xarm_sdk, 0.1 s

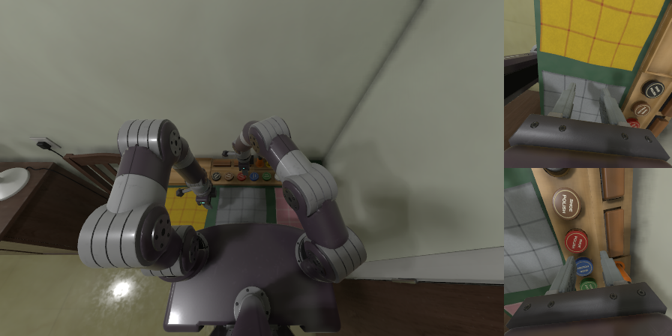R 485 35 88, 10 -4 -99, 99 0 10, 45. L 296 195 110, -1 -1 -100, 100 1 -1, 45. Base. Head 0 58. Camera 11 2 853, 53 0 -85, 0 -100 0
right.set_servo_cartesian([485.1, 35.0, 87.9, 174.3, 2.3, 89.7])
right.set_gripper_position(409)
left.set_servo_cartesian([295.7, 194.6, 110.3, -179.3, 0.4, 90.4])
left.set_gripper_position(411)
base.move(0.0, 0.0, 0.0)
head.move(0.1, 57.9)

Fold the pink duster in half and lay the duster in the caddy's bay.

right.set_servo_cartesian([453.7, 1.3, 84.4, 175.3, 2.5, 89.8])
left.set_servo_cartesian([295.5, 166.5, 107.4, -179.4, 0.5, 90.4])
